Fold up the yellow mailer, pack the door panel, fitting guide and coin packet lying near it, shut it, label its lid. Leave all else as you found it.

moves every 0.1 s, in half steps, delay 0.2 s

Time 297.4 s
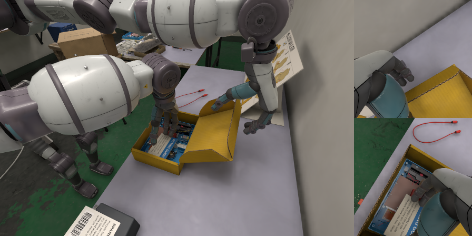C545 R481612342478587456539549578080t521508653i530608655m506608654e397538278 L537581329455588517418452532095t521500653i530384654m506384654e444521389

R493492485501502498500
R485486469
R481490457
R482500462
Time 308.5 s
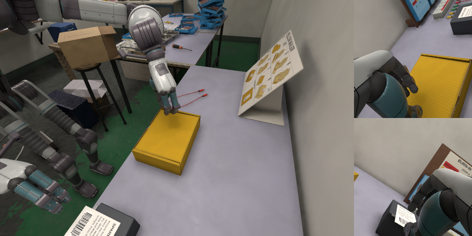C545 R423601282558578478573438472024t521536653i530580654m505580654e263600267 L484596362500600500452500588027t522466652i530419654m506417654e444550496

L534490512500538500500
L534490512500538500500
L533488509500538500500
L532488511499536502500
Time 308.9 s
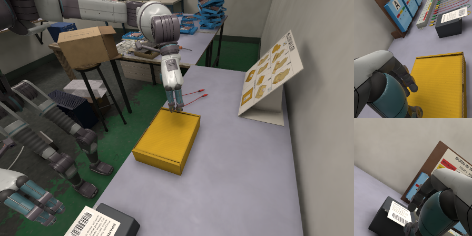C545 R422601279558578478573438471024t521536653i530580654m505580654e261598266 L491594364500600499477501597031t521468653i530416655m506416655e445548496

L532490511499536502500
L532490511500538500500
L532490511500538500500e515492463
L533490509500538500500
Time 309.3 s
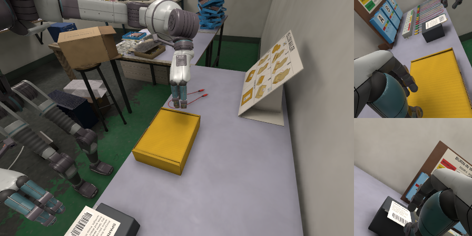C545 R422601278558578478573438471024t521536653i530580654m505580654e261598266 L498592367499600498504502600032t521468653i530416655m506416655e447548491

L533488509500536500500
L523492506500528500500
hold
hold
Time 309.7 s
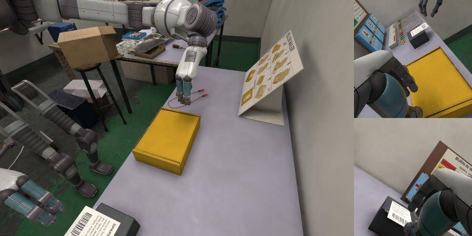C545 R422601278558578477573438471024t521536653i530580654m505580654e261598266 L505589369499600497534503594032t521468653i530416655m506416655e451547481

hold
hold
hold
R503516499495500485500
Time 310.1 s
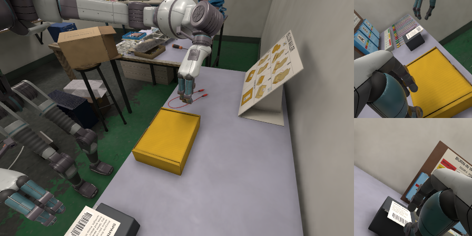C545 R422601279558578478573438471024t521536653i530580654m505580654e261598266 L506589370499600497536503593032t521468653i530416655m506416655e451547481

R504532499488500473500
R503544503485500465500
R505540504483498464500e475594659
R506540500486498467500e493588663
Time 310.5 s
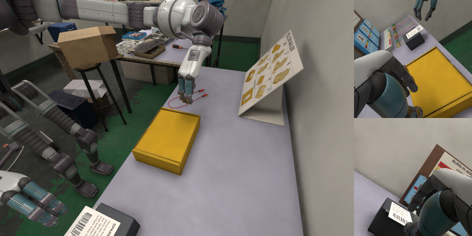C545 R423605278567570474565428474023t521536653i530580655m505580654e256610283 L506589369499600497536503593032t521468653i530416655m506416655e451547481

R511536498488498473500e513578655
R518528496493500485500e528558607
R526514492e533530544
R530504487e532514501
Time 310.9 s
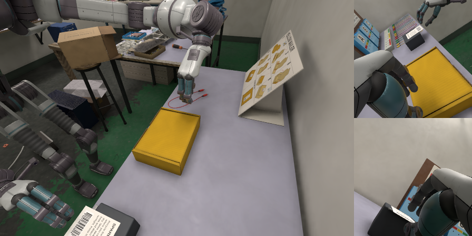C545 R425610278579553470549415481023t521536653i530580655m505580654e255622306 L506589370499600497536503593032t521468653i530416655m506416655e451547481

R528502487e528506487
R517504493e517504489
Re506500496
hold
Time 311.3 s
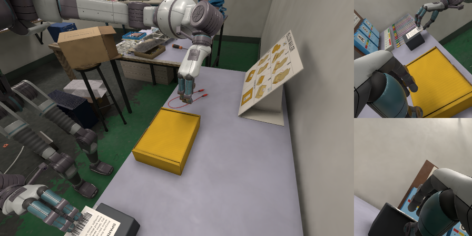C545 R431612276581550469547414482023t521536653i530580655m505580654e261627311 L506589370499600497536503593032t521468653i530416655m506416655e451547481

Rt500501500i500499500m500498500
Rt500504500i500495500m500495500
Rt500504500m500495500
Rt500504500i500495500m500495500
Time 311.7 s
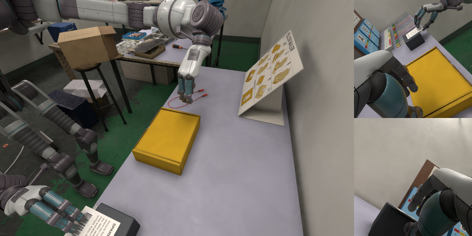C545 R431612276581550469547414482023t521536653i530580655m505580654e262627310 L506589370499600497536503593032t521468653i530416655m506416655e451547481

Rt500504500i500495500m500495500
Rt500504500i500495500m500495500
Rt500504500i500495500m500495500
Rt500504500i500495500m500495500
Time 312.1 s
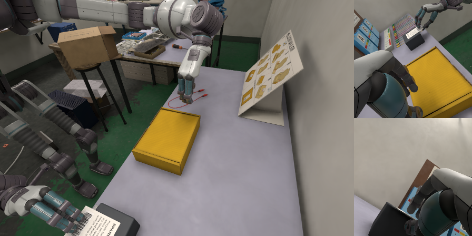C545 R431612276581550469547414482010t521542653i530572655m505572655e262627310 L506589370499600497536503593032t521468653i530416655m506416655e451547481

Rt500504500i500494500m500495500
Rt500504500i500500499m500500499
Rt500502499i500497499m501498499
Rt501507498i500494498m501496498
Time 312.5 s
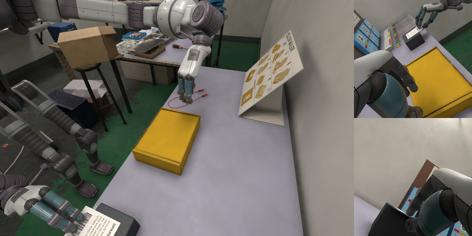C545 R431612276581550469547414482002t521545654i530568656m505568656e262627310 L506589370499600497536503593032t521468653i530416655m506416655e451547481

Rt501510496i500491497m500494498
Rt501511497i500491497
hold
hold
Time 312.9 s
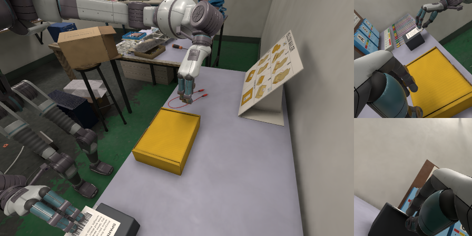C545 R431612276581550469547413482001t522546653i530567655m506568655e262627310 L506589370499600497536503593032t521468653i530416655m506416655e451547481

Rt501509497
hold
hold
R496496501
R490488503
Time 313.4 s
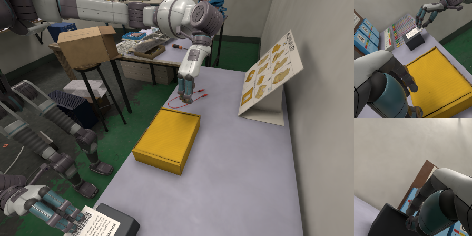C545 R431612276581550469547413482000t522547653i530567655m505568655e262627311 L506589370499600497536503593032t521468653i530416655m506416655e451547481

R485482507
R477480511
R470474513e470484489
R473474512e471484487
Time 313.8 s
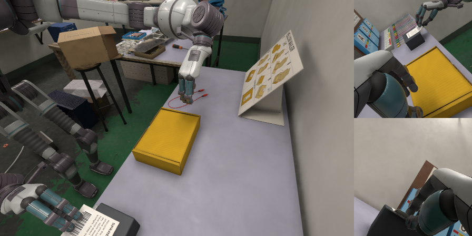C545 R430609276581550469547414482000t522549652i530566655m505566654e261626309 L506589369499600497536503593032t521468653i530416655m506416655e451547481

R474468512e472482484
R475460510e473478475
R483444507501500498500e483472453
R493428502
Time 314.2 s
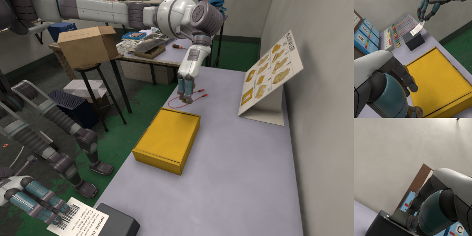C545 R423602279581551469547414482000t522549652i530565654m505566654e253621305 L506589370499600497536503593032t521468653i530416655m506416655e451547481

R501420498t500508497i499493497m501495498
R503424499
R502454501
R502482501
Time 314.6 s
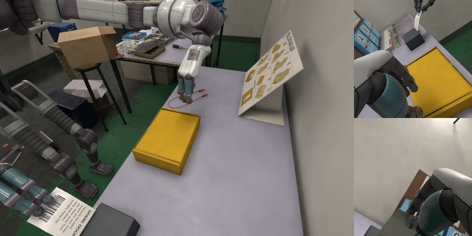C545 R422589279581550469547413482000t522549652i530565654m506565654e254616294 L506589370499600497536503593032t521468653i530416655m506416655e451547481

hold
R500500500
R503502503
R523500525e529514502
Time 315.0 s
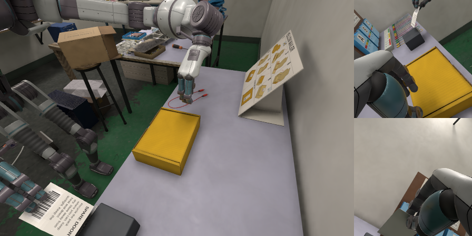C545 R422584279581550469547414482000t522548652i530564654m506565654e255613288 L506589370499600497536503593032t521468653i530416655m506416655e451547481

R547498553e559530506
R566496572e587546518
R575498582e598552528
R574500584e602550536
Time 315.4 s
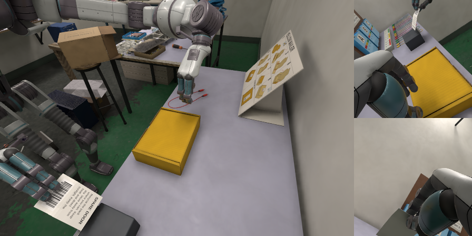C545 R430584289581550469547413482000t522548652i530564654m506565654e266619291 L506589370499600497536503593032t521468653i530416655m506416655e451547481

R571500580e597544543
R568502577e593540548
R568500577e590534551
R570502578e587530554
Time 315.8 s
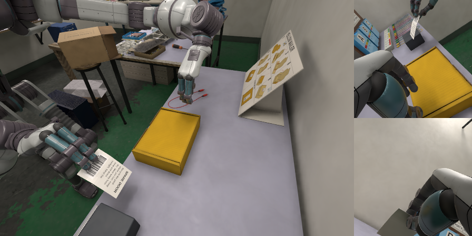C545 R445584306581550469547413482000t522548652i530564654m506565654e287629301 L506589370499600497536503593032t521468653i530416655m506416655e451547481

R568498577e586524558
R568500577e582520561
R568502577e580516562
R571500580e581510558
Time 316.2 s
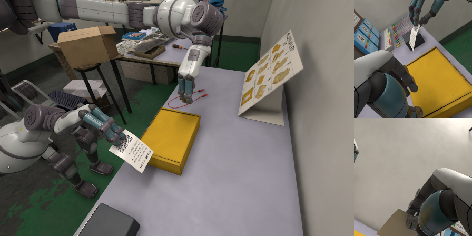C545 R459584322581550469547413482000t522548652i530564654m506565654e304635314 L506589370499600497536503593032t521468653i530416655m506416655e451547481

R572500583e588498523
R569502580e593482478
R566508572e591472458
R558512563e578474472
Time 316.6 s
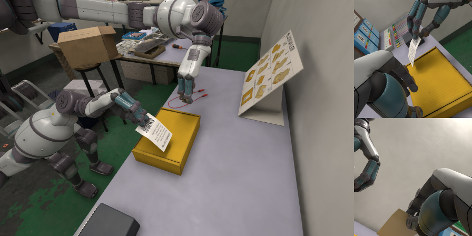C545 R473584340581550469547413482000t522548652i530564654m506565654e322635320 L506589370499600497536503593032t521468653i530416655m506416655e451547481

R548516555e566478481
R528512535e539486486
R511504512e516492491
hold
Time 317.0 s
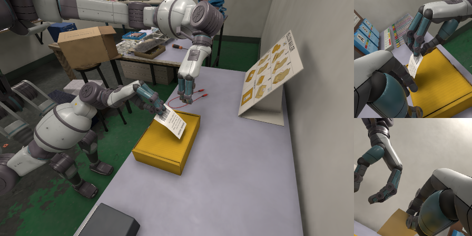C545 R483587351581550469547413482000t522548652i530564654m506565654e334631316 L506589370499600497536503593032t521468653i530416655m506416655e451547481

hold
hold
hold
R503514499 L500504489
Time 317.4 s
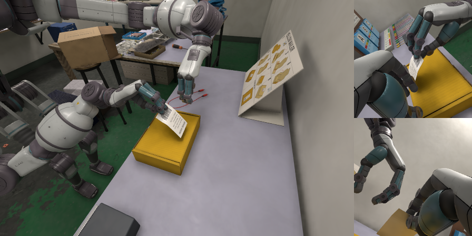C545 R483587351581550469547414482000t522548652i530564654m506565654e336630315 L506589369499600497536503593032t521468653i530416655m506416655e451547481

R505526498 L497506478
R503534499 L494508470
R499532502 L494506470
R492532504501500503500e485504499 L495506473
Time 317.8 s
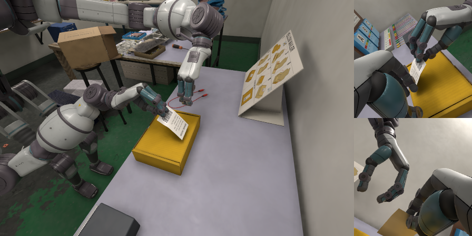C545 R484591351581550469547414482000t522548652i530564654m506565654e335631316 L506590366499600497536503593032t521468653i530416655m506416655e452548478

R488528504502500505500 L496506475
R485526505504500508500 L495508473500500500500
R485526507504500512500 L494510470e505498479
R485526507505500515500 L492510468
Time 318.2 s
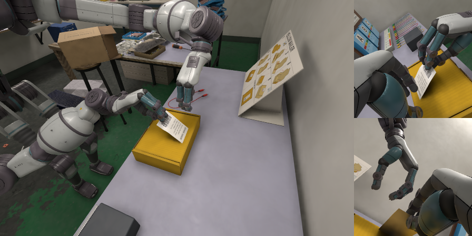C545 R482597352580553470549415481000t522548652i530564654m506565654e332631316 L505591361499600498536503593032t521468653i530416655m506416655e452548475

R485524505507500517500 L491512467
R488524504511500523500e506500502 L486520467
R490522503512500526500e515496501 L485524471500498500500
R495514502509500518500 L480532467
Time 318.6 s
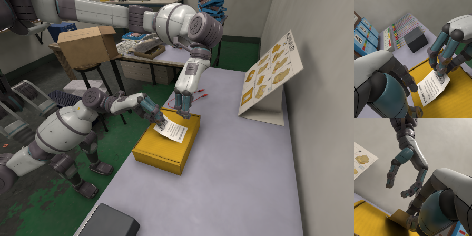C545 R479603353573562472558422478000t522548652i530564654m506565654e330632317 L503594354499600498536503593032t521468653i530416655m506416655e453549470

L473538463
L471542462
L475542470
L483542483
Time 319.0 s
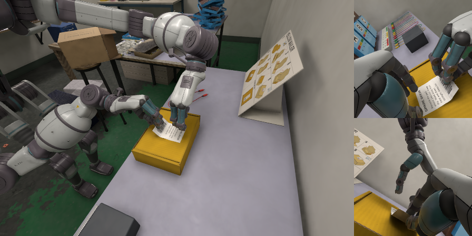C545 R478606353566571475566429475000t522548652i530564654m506565654e332632317 L498602346499600498535502593032t521468653i530416655m506416655e453554465

L489536494e496512499
L495530502
L497524503
L499514502
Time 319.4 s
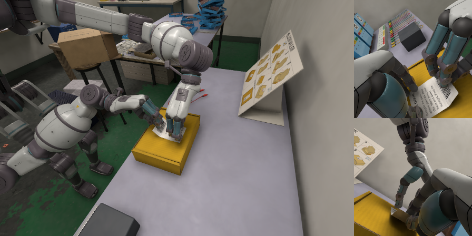C545 R478606353566571475566429475000t522548652i530564654m506565654e332632317 L495609344499600498536502593032t521468653i530416655m506416655e452557464

hold
R500502500
hold
Rt500507498i500496499m500498499 L498506499t500501501
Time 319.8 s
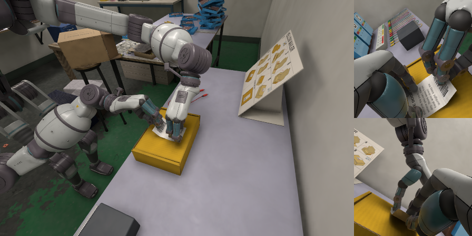C545 R478606354566570475566429475000t522548652i530564654m506565654e332632317 L495610344499600498535502593031t521468653i530416655m506416655e452557464

R503496499t500502500i500498500m500499500 L490494503
R506494496498500499500t500499500i500500499m500501500 L482484509
R508492494499500497500i500501500 L477490511500500500500
R508492496499500497500t500499500i500501500m500501500 L475504510
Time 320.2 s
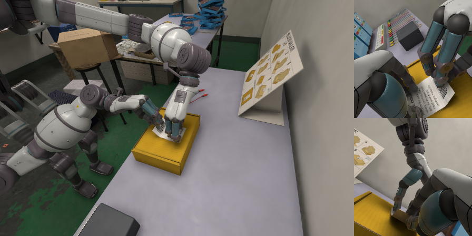C545 R478605353567570475566429475000t522547653i530565654m506565655e332632317 L493609345499600498536502593032t521469654i530416655m506416655e452557466

R508492496499500497500t500499500i500502500m500501500 L483518507
R506492496499500497500t500497500i500503500m500503500 L495518502
R503496497499500497500t500494500i500507500m500507500 L500522500
Rt500495499i500507500m500507500 L500528500t500499499i500499500
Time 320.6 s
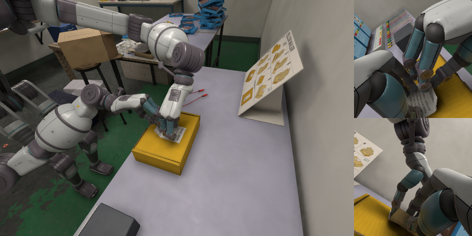C545 R479604353568569474565428476001t522545653i530566654m506567654e333631317 L490610346499600498535502593032t521469654i530417655m506416655e451558469

Rt499497499m500505500
hold
R503498499 Lm499499500
Rt499503499
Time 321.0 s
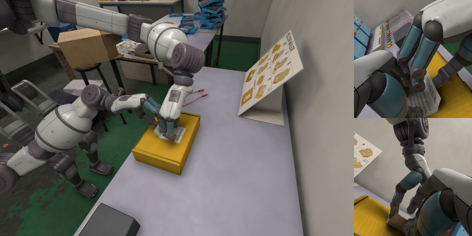C545 R480603352568568474564427476019t522535653i530574654m506574654e333631317 L490610346499600499535501593032t522469653i530416654m506416654e451558468

R501498498t499504499 Lt500500501
R498494499 Lt500497500i500503500m500501500
R496488501t499505499 Lt500493499i500505499m501503500
R495484502t498506499 Lt500492499i500506499
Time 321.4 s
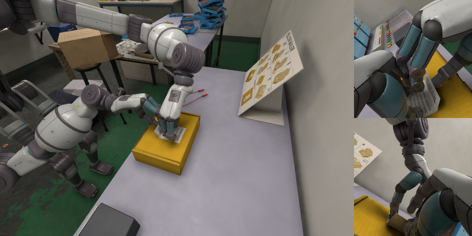C545 R480603352568568474564427476019t522535653i530574654m506574654e333631317 L490610346499600499535501593033t521469653i530416655m505416654e451558468

R492480504t498508499 Lt500493499i500504499
R490478503t498510498 Lt500496500i500499500m499500500
R490476503t499511498 L500524500m500499500
R492474504t500514497 Lt498501500i500497500
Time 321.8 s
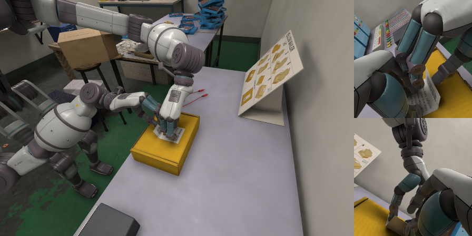C545 R479601352568568474564427476022t521532654i530574654m506574654e334631317 L490611346499600499536501593025t524465652i530421654m506419654e451558468

R492474506t500515497e510498497 Li500498501m500498501
Rt500517496 Lt496503501i500498501
R494482504t501516496 Li500497501
Rt501499500 Lt497503501m500498501
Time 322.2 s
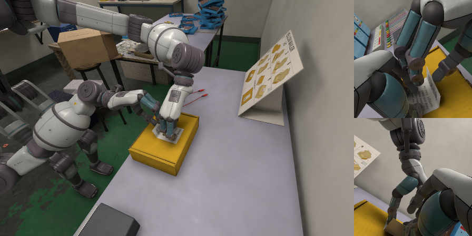C545 R478598353569568474563426476016t520538654i530574654m506574654e334631317 L490611346499600499535501593025t525464652i530420654m506418653e451558468

hold
Rt500496502
Rt500498501
R505504498
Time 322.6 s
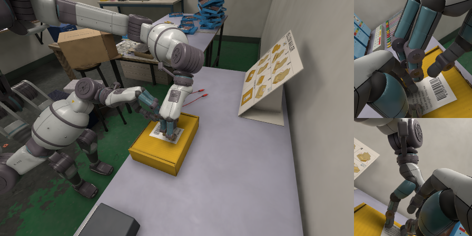C545 R477597353568568474564427476011t521542652i530574654m506574654e335631317 L490610346499600499535502594025t524464652i530419654m506418654e451559468

R507506498
hold
hold
hold
R475496491
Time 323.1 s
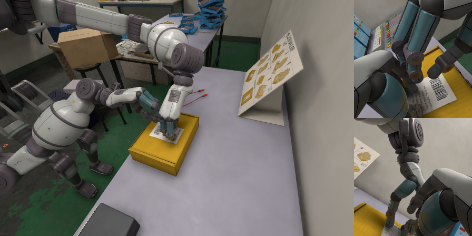C545 R477597353568568474564427476013t521541653i530574654m506574654e335631317 L490610346499600499535502594025t524464652i530419654m506418654e451559468

R449490482501500503500 L500522500499502502500
R440486460505498510500e461494454 L497508497499506502500e501496498
R446480436508496520500t500498500i500503500m500503500e476482430 L491492495499508502500
R450478419510492525500t500494500i500506500m500506500e483470416 L476484502
